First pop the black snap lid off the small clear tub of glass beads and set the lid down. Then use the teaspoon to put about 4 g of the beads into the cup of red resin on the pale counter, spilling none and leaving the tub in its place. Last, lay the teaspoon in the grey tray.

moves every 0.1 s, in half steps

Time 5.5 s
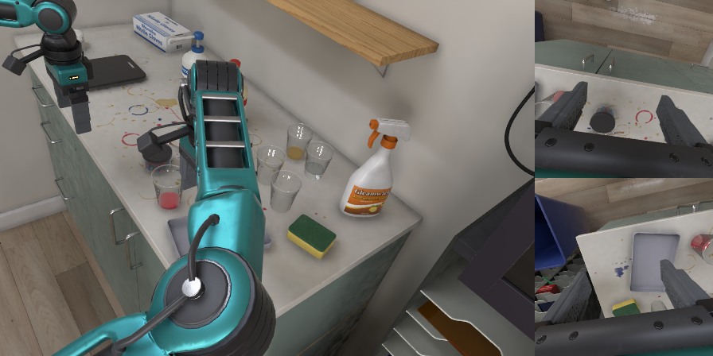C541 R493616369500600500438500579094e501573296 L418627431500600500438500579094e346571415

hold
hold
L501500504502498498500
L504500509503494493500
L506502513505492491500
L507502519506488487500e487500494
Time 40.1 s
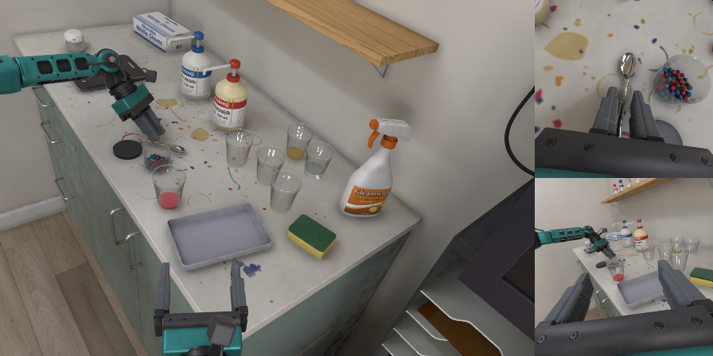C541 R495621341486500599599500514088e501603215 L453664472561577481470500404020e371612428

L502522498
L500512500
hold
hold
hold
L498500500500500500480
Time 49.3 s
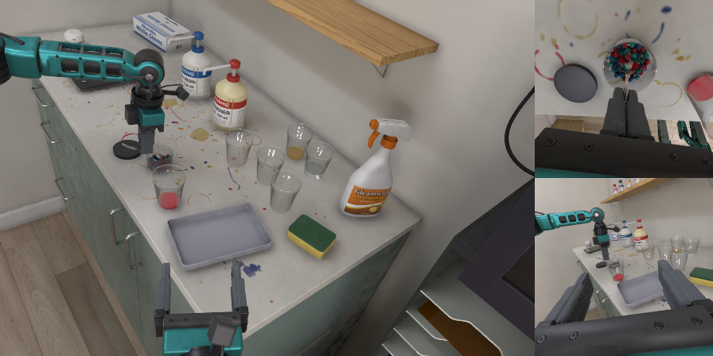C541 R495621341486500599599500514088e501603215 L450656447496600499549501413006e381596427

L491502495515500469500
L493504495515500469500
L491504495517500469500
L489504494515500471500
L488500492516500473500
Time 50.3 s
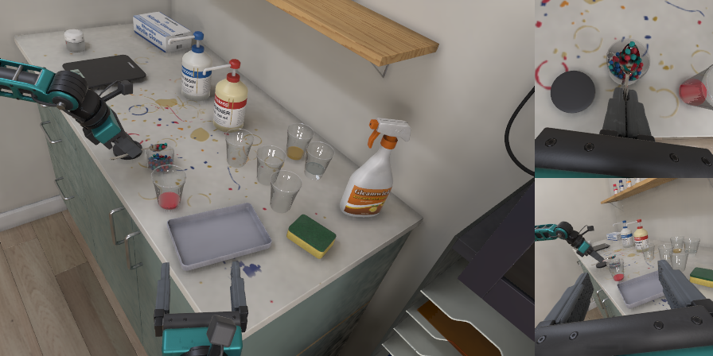C541 R495621341486500599599500514088e501603215 L445654444550581530550501413006e344603423

L498488498512502478500
L500494500506502487500
L500498500501500496500
hold
hold
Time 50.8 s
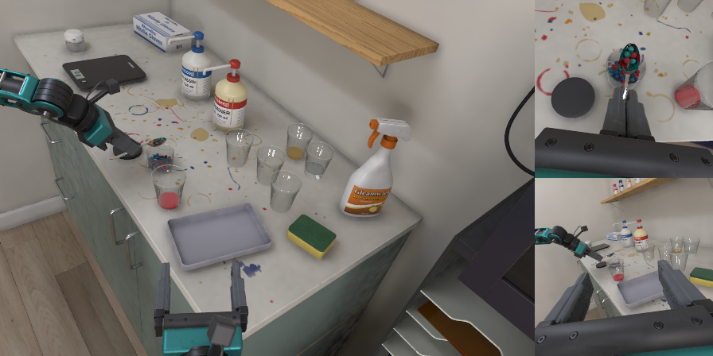C541 R495621341486500599599500514088e501603215 L445652444559574534550500413006e339604421

hold
hold
L504486489
L508470478498502502500
L512464465499506504500
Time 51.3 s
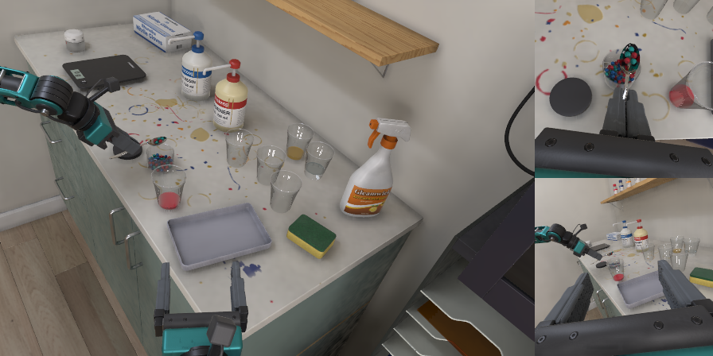C541 R495621341486500599599500514088e501603215 L445649442558574533549500413006e340604421

L516466454499508504500
L519476444497508505500e524486508
L521484435496510503500e528486509
L522492429498512502500e530488509
L520498429499512504500e536488510
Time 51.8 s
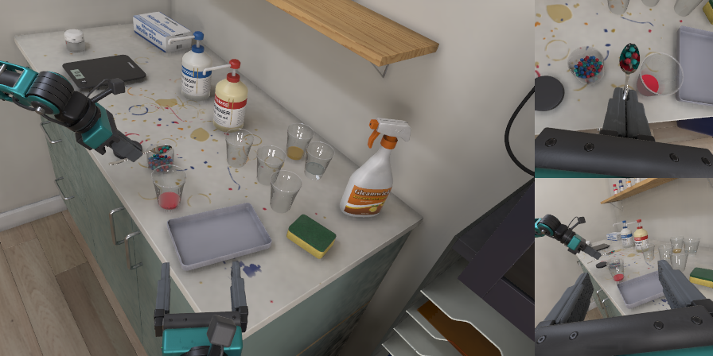C541 R495621341486499599599500514088e501603215 L451643425558577526541500409006e346600423

L516498442497510509500e538484509
L512496455497510515500e542480509
L509494472494510521500e544480508
L506492487493508528500
L502492498493508532500
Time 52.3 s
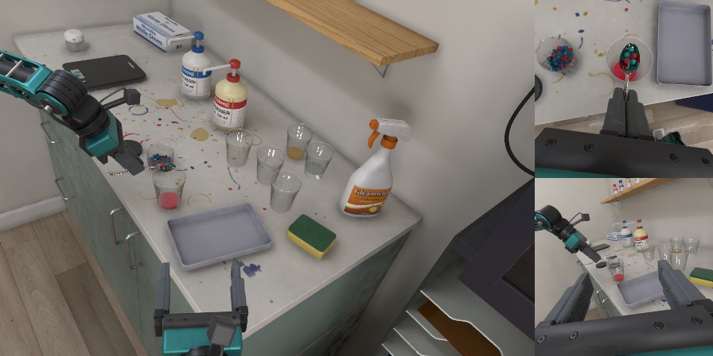C541 R495621341486500599599500514088e501603215 L454642415546587517532502405006e358595426

L500490502494508534500
L503488504494508534500
L505490505494508534500
L505492505496506533500
L507492505496506533500
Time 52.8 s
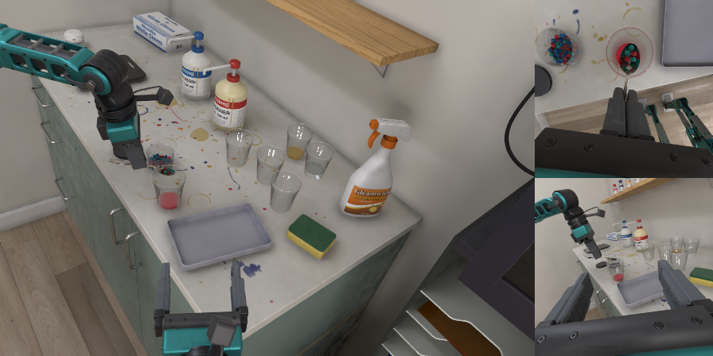C541 R495621341486500599599500514088e501603215 L455639416517598509524505403006e374589426

L507492503498506535500
L507492503500506535500
L509494503502508534500
L510496500504508534500
L510498500504506536500
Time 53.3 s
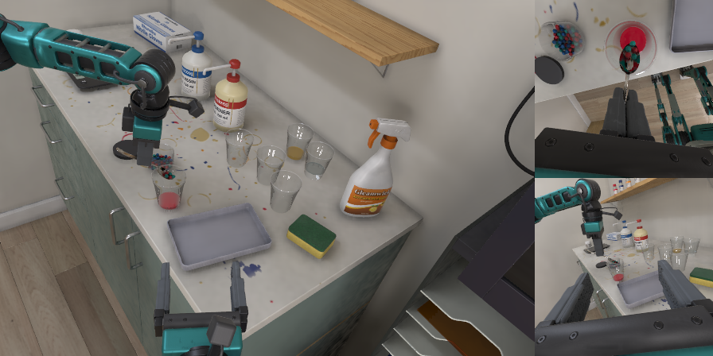C541 R495621341486500599599500514088e501603215 L457637416484598508515511402006e393585422

L512496500502506536500e573482465
L512496500504506534500e572476459
L514492500504504534500e571480453
L516494499504504534500e574490448
L516494499506504533500e573498444
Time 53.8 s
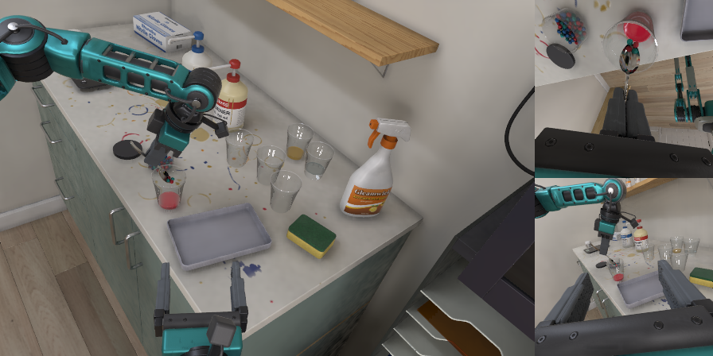C541 R495621341486500599599500514088e501603215 L461636416452587512505517402006e414581410

L514496498506504533500e575494432
L513496496504502532500e574488416
L514494498505502526500e566492415
L510496498505504517500e544500437
Le521500470
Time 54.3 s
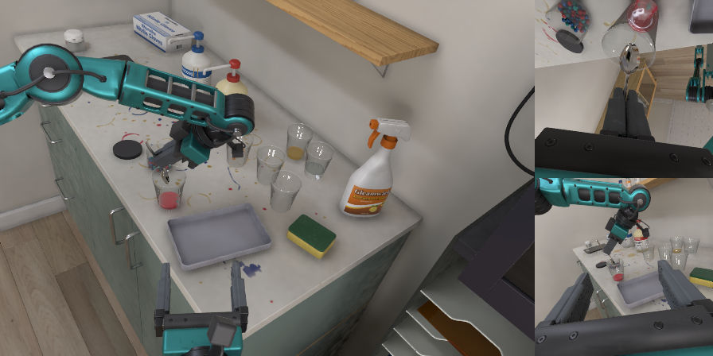C541 R495621341486499599599500514088e501603215 L465635416431571517497521402006e432580391

hold
hold
hold
hold
hold
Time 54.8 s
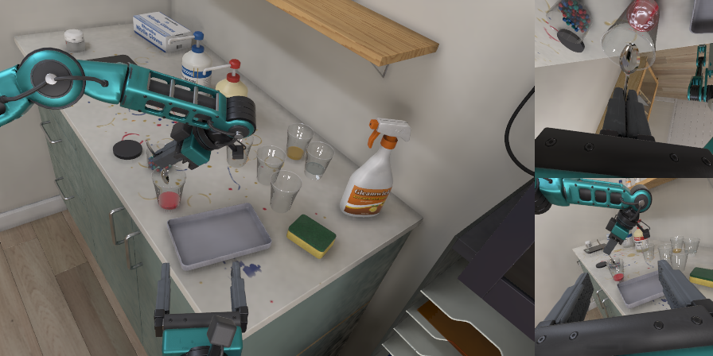C541 R495621341486500599599500514088e501603215 L464635416431570517497521402006e433580390

hold
hold
L494480503496500491500e479476518
L491462504494502479500e455450534
L496458499492502467500e435446546
